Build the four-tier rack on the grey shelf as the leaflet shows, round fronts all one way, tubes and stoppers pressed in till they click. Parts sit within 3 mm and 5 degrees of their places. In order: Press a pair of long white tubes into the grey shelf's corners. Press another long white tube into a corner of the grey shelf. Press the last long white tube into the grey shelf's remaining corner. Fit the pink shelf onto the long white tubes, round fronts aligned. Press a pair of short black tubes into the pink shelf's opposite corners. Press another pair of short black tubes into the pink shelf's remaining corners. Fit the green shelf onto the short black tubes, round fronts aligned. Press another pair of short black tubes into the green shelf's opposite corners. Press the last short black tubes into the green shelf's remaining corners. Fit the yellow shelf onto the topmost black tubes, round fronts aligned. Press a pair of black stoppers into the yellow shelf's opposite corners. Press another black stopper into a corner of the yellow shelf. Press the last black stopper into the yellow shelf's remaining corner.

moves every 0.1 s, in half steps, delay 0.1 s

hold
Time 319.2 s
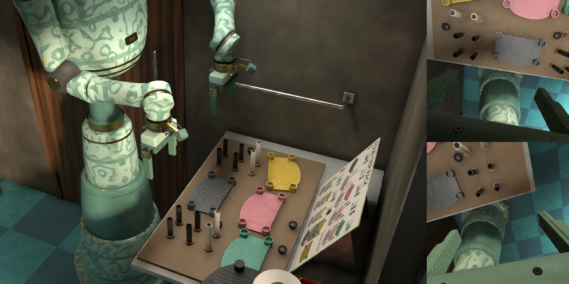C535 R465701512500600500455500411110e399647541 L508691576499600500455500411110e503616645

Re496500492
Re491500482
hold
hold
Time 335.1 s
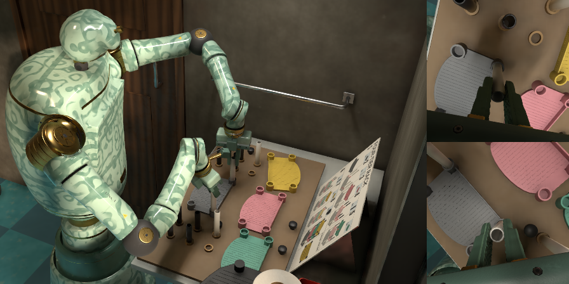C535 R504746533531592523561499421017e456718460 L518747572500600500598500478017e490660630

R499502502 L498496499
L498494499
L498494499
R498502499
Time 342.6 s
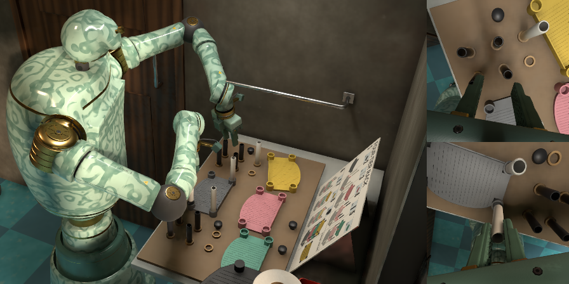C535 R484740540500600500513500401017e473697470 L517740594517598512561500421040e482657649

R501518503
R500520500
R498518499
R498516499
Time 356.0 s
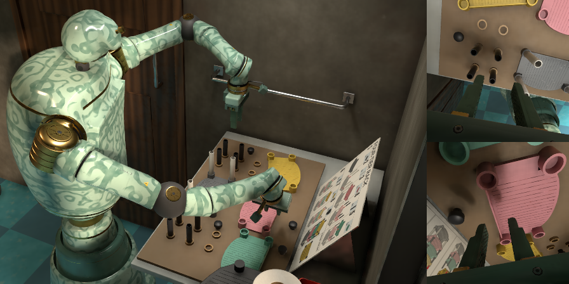C535 R550755523517588543408499539030e474698474 L521720593500600499461499408039e479656652

hold
R509514510500502500500
R519528519500504500500
R518534527
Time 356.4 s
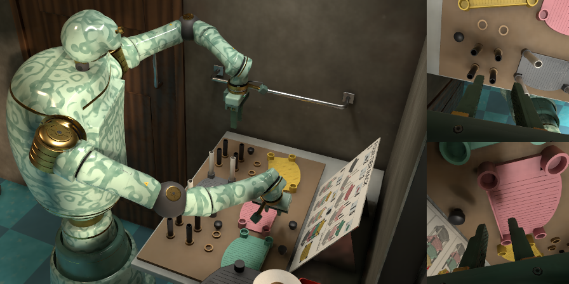C535 R551757524518588543408499540030e474698476 L521719592500600499461499408039e479656652

R515534529
R510530520
R502522513e503474575
R497512508e501484545
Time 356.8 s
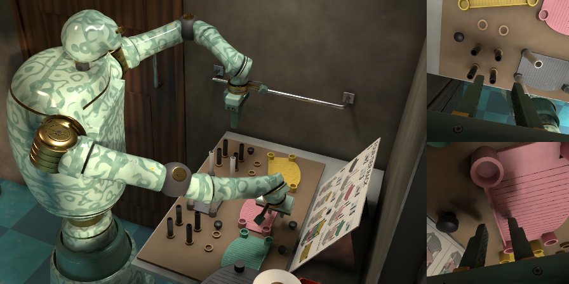C535 R555764529518588543409499541030e476695494 L521720593500600499461499408039e479656652

Re500494517
hold
hold
hold
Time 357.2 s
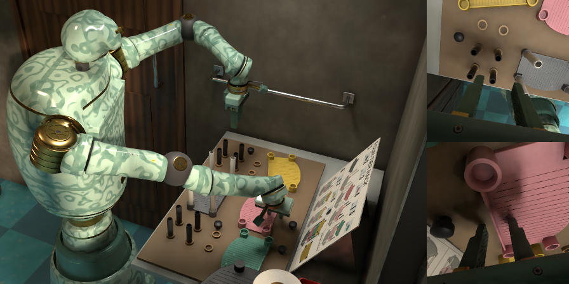C535 R554766530519589542409500541030e476693499 L521720592500600499461499408039e479656652

hold
R498498499500500500470
hold
hold
hold
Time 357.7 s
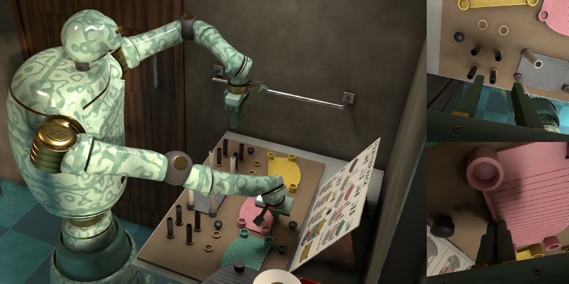C535 R554766530519589542409500541002e476693500 L521720593500600499461499408039e479656652

R503488499e498512470
R503472499e497522435
R499460497e498516434
R490442503e497504431
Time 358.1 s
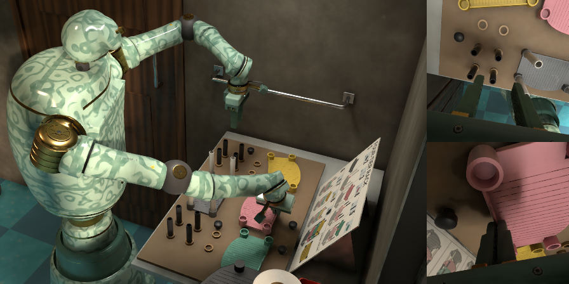C535 R555762530519589542409500541002e476695493 L521720593500600499461499408039e479656652

R477420511e497494418
R468422514e497488431
R468442512e497488454
R474456514e498486470
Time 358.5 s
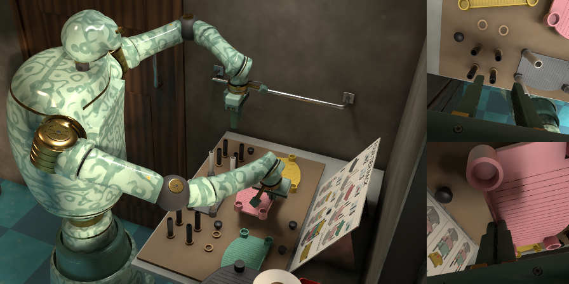C535 R550747532519588542409500541002e475695477 L521719592500600499461499408039e479656652

R478462515500498500500e503472473
R474462519e511432468
R465454522e516380467
R452442521501498503500e512344479
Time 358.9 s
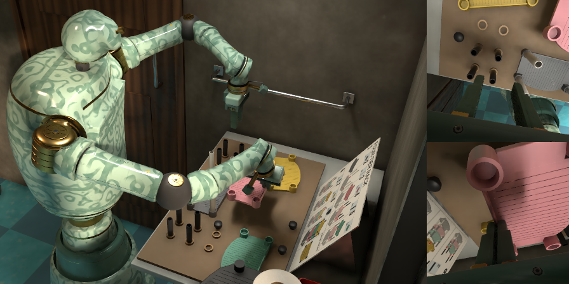C535 R545739536519588542408501540002e476687470 L521720593500600499461499408039e479656652

R436444524e501340496
R418470535499498502500e494358523
R408492544e488372547
R406500545e484392569
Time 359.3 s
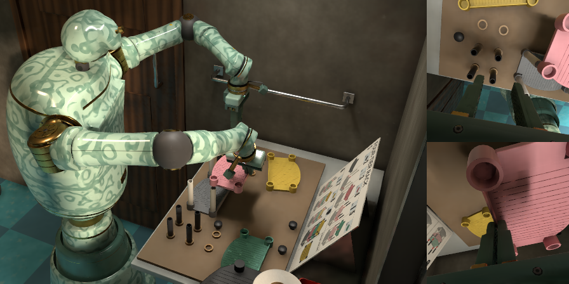C535 R529730543519588543408500539002e477654469 L521720593500600499461499408039e479656652

R414504540
R437510529497498501500
R462512518
R482506509
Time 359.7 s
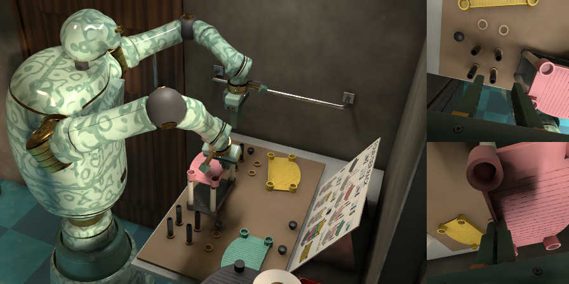C535 R513732551518589543408500539002e473635483 L521720593500600499461499408039e479656652

hold
hold
hold
R503498499500504500500
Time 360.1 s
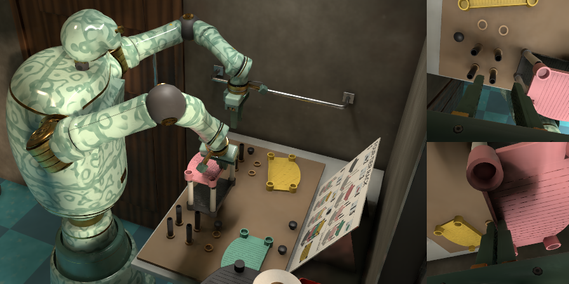C535 R512733552518589543408500538002e473634485 L521720592500600499461499408039e479656652

R506500496498506499500
R505506498
R501510498
R498512499
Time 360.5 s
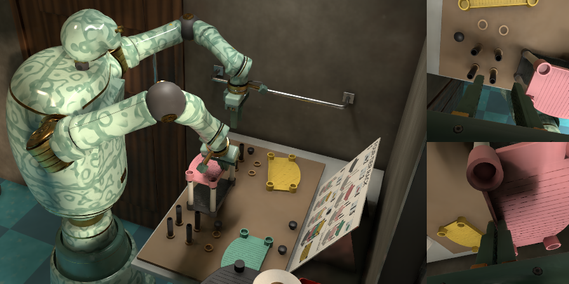C535 R513734551519589542409501541002e473634487 L521720593500600499461499408039e479656652

R498514499
R500514500
R500512500
R498510499
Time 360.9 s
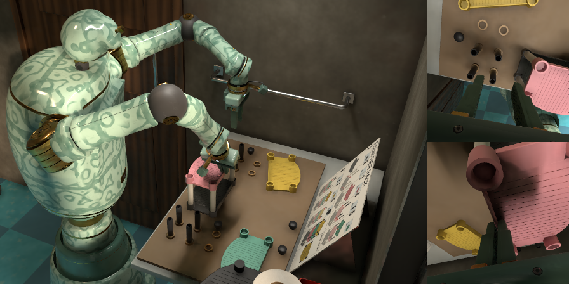C535 R513737551519589541409501541002e474636488 L521720593500600499461499408039e479656652

R498508499
hold
hold
hold
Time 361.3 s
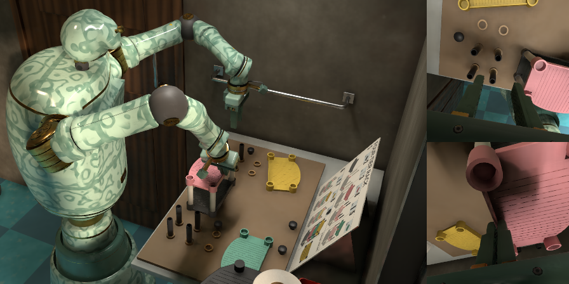C535 R513738551520588543409501541002e474637488 L521720593500600499461499408039e479656652

R498500499
R498500499497500503522
hold
hold
hold
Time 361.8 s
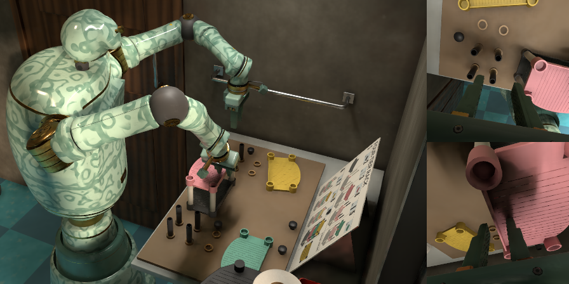C535 R513738551519589542409500541024e474637488 L521720593500600499461499408039e479656652

hold
hold
R497476497 L498508499500498500500
R491454488498496499516 L498518499500496500500
R476460471493476502500 L498528499500494500500
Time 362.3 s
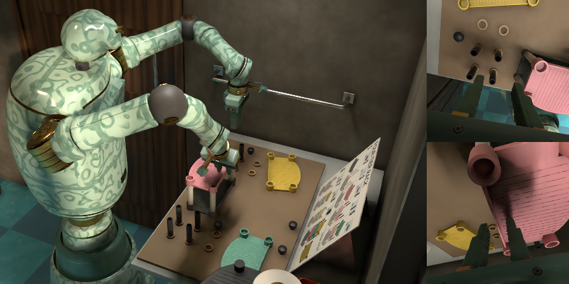C535 R513735551519589541408500540025e474636487 L521721593500600499462499407039e479656652

R463480455485456505500 L501534498501490498500
R462492446481446506500 L501542496500488500500
R462498444482442504500 L501546498500486500500
R462500446480440502500 L500548500500484500500
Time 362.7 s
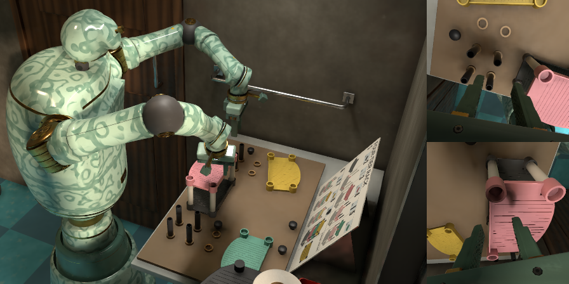C535 R506731541504594534400501509040e472635475 L521729592500600499469499405039e480660651

R462500446479440499500 L500548500500482500500
R464500445478440497500e495510471 L501546498501484498500
R467504444479440495500e495508473 L501544498501486498500
R470512445481442493500e495502483 L499540497500490500500
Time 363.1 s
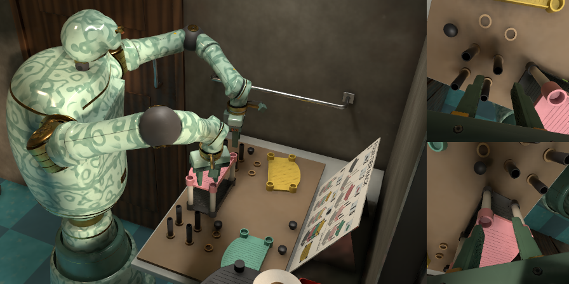C535 R498731529494598518407501464040e471638467 L521740592500600500482500402039e482665650

R471522450482442492500 L498532499498492499500
R473544455482444490500e505522487 L499526502
R479560463485450488500e512546483 L500518500
R486560474492468493500e515552482 L500510500
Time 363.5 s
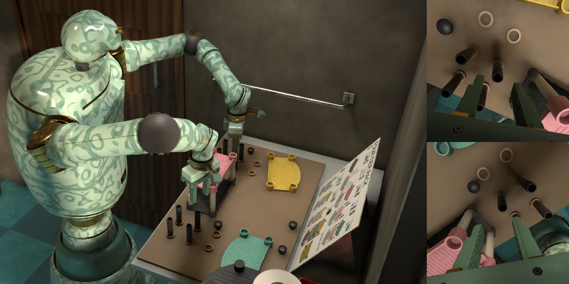C535 R492739518497600503431500428040e471640463 L521747592500600499487499401039e483669649

R492548487497486497500e510550484
R494526494499496497500e505530491
R496508499e501512496
Re500500500
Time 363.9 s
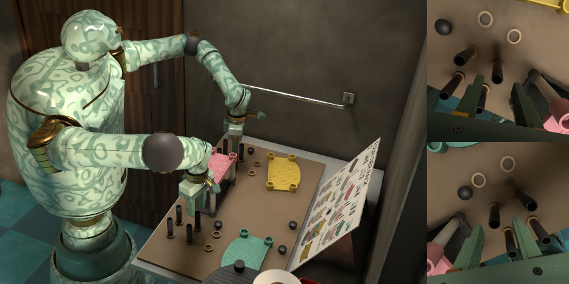C535 R490747515500600500439500421040e473650460 L521748592500600499486500401039e483670649

hold
hold
R502512505 L500512500
R506524508 L502524501
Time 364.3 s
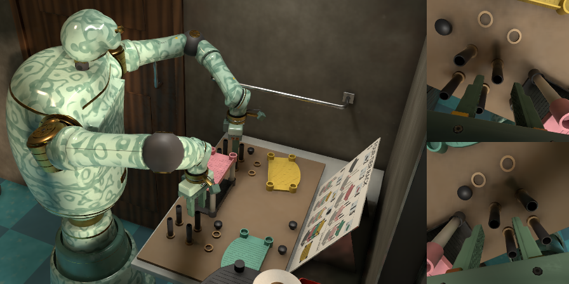C535 R490748515500600500439500421040e473650460 L521748592500600499486499401039e482669649

R504532506 L502534501
R499534502 L500538500
R498528499e506528502 L498530499
R498520499e503526497 L500520500
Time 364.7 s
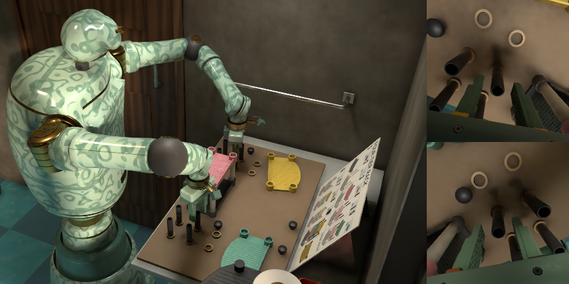C535 R491755516500600500439500421040e475655462 L521756592500600500486500401039e483673647

R500510500e500516494 L500510500
hold
hold
R499498502500500500460 L498498499500500500460
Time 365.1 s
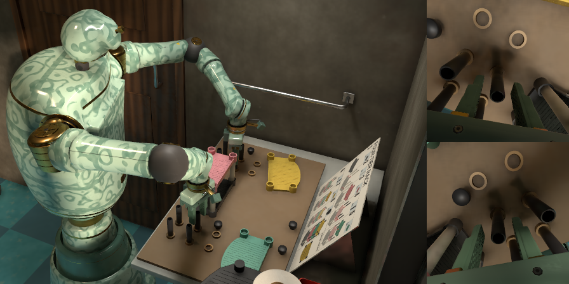C535 R491757516500600500439500421040e475658461 L522758592500600499487499401039e483675647

hold
hold
hold
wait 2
R498478499 L500476500
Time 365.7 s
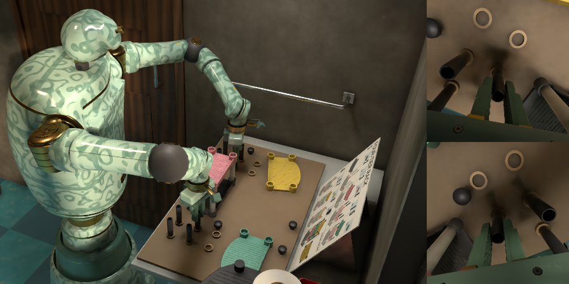C535 R491757517500600500439500421017e475658461 L522758592500600500487500401017e483675647

R500456500 L498450499
R501434504 L489428496
R505422510 L480416491
R511416517 L471410486
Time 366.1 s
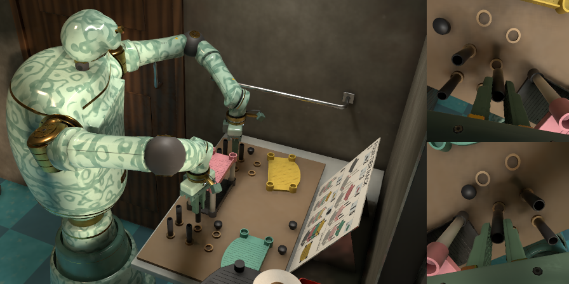C535 R492746517500600500439500421017e474652460 L520746591501600499487499401017e482670649

R517416523 L462412480
R519416530 L457414479
R522420533 L453418477
R528434542 L442436471
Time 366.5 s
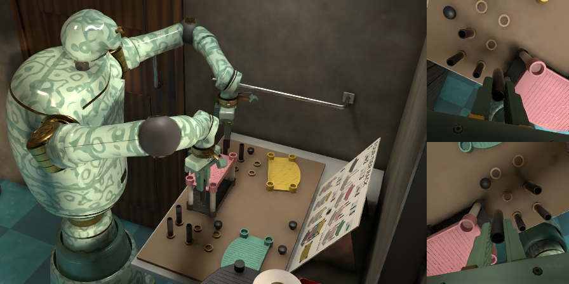C535 R495727523500600500439500421017e471641463 L512727587501600499486499401017e481659651

R532454549 L433460466
R526484541 L447488471
R518508527 L464508481
R510510514 L481510489
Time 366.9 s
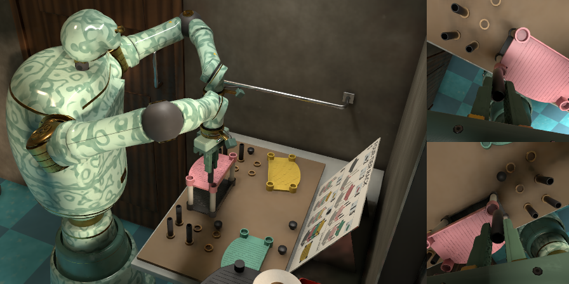C535 R501719531500600500439500421017e472637471 L501720581501600500486500401017e480651649

hold
hold
hold
R503506499 L500508500
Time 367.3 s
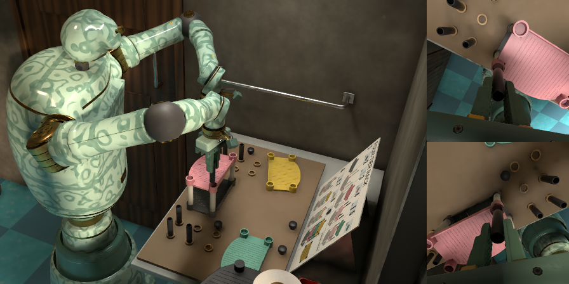C535 R502721533500600500439500421017e473638473 L499721580500600500486500401017e481652648

R503514499 L500516500
R503518499 L501520498
R500518500 L500520500
R498516499 L498518499
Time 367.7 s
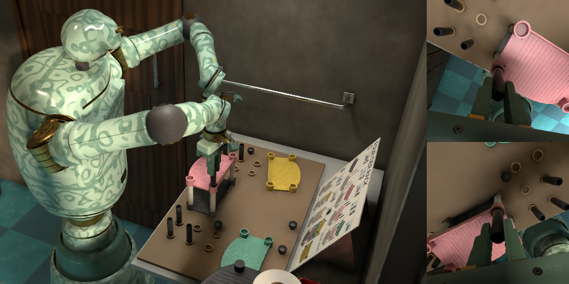C535 R503724533500600500438500421017e474640473 L499725580500600500486500401017e481654648

R498516499 L498514499
R498516499 L498514499
R498516499 L498516499
R498520499 L498518499
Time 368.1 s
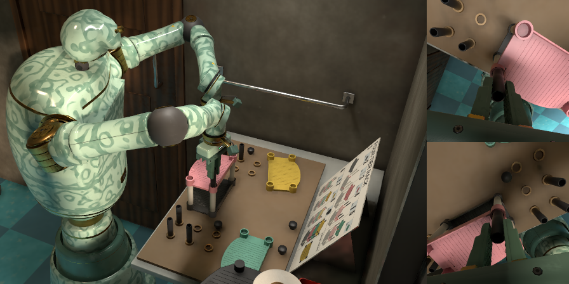C535 R503727533500600500438500421017e475642474 L499728580501600500486500401017e482656648

R500522500 L500522500
R499522502
hold
R500514500 L498512499
R500506500 L498504499
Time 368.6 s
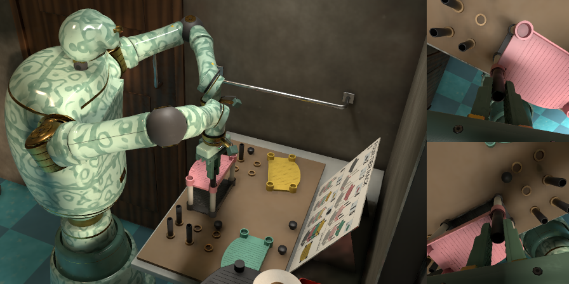C535 R503727533501600500438501421017e475642474 L499728580501600500486500401017e482656648

R500504500 L498496499
R497502501 L498490499
L498490499
hold
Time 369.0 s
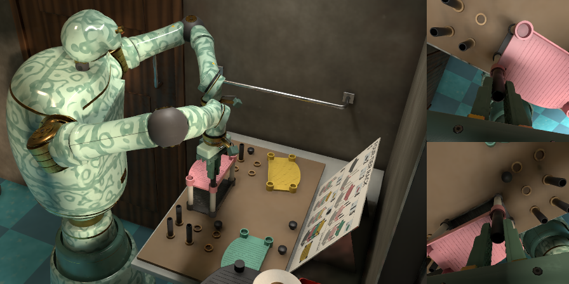C535 R503727533500600501439501421017e475642473 L499727580500600500487500401017e482655648

R500502500
hold
hold
R498496499 L498500499
R498492499 L498504499
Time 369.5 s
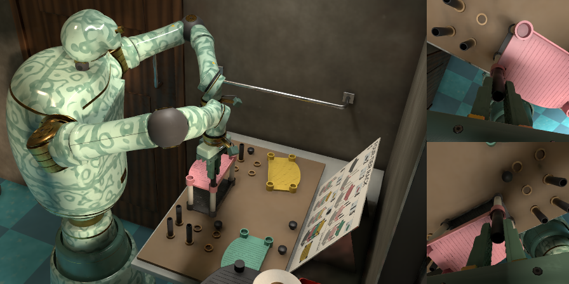C535 R503727533500600501439501421017e475642473 L499727580500600501487501401017e482655648

R499494502498500499500 L498504499
hold
hold
hold
R499502502
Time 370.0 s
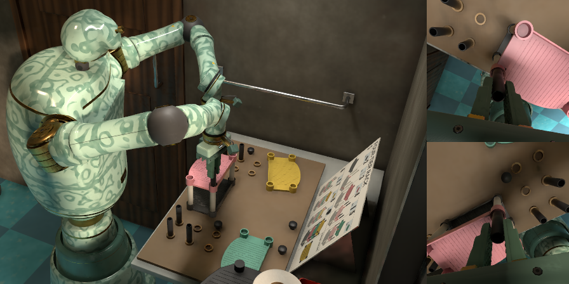C535 R503726533500600500439500421017e475641474 L499728580500600499487499401017e482656648

R499506502500500500523 L500500500502500501523
hold
hold
hold
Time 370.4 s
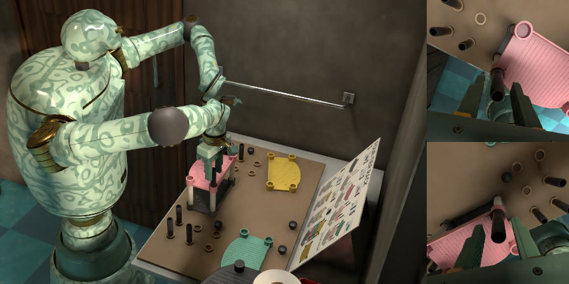C535 R503727533500600500439500421040e475642474 L499728579500600500487500401040e482656648

hold
R498500499 L498500499
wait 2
R498478499 L498474499
R496458499 L499448502
R480448491499498497500 L504440514501494498500
